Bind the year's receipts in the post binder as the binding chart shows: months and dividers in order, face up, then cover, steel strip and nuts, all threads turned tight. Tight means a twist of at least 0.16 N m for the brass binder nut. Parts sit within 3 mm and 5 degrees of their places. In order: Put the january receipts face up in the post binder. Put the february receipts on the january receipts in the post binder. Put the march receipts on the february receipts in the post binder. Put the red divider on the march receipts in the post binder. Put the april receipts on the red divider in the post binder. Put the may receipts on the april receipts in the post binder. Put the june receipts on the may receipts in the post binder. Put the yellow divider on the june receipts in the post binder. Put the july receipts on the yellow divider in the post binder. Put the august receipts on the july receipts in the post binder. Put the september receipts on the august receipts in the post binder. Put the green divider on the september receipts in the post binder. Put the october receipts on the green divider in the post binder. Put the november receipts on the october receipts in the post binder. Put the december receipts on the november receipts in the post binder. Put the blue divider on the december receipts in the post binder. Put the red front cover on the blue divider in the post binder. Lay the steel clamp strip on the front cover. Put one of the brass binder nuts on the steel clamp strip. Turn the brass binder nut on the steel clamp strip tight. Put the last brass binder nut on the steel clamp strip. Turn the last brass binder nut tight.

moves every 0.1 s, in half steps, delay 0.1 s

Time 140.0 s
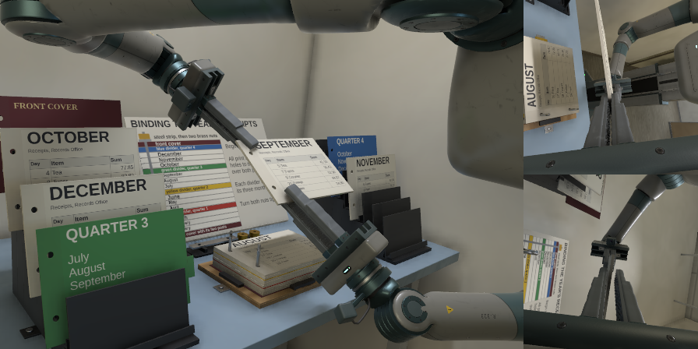C513 R513547434428444542539418457013e645578420 L498533449577554466539418458004e435483388

hold
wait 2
L503498497500500500510
hold
hold
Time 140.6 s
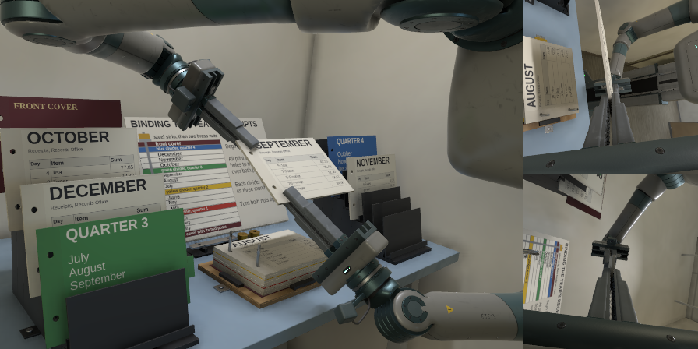C513 R513548434428444542539418458003e645578420 L498533449577554466539418458014e435483388

L503498500
L494488511
L474468531
R503496500 L470462538
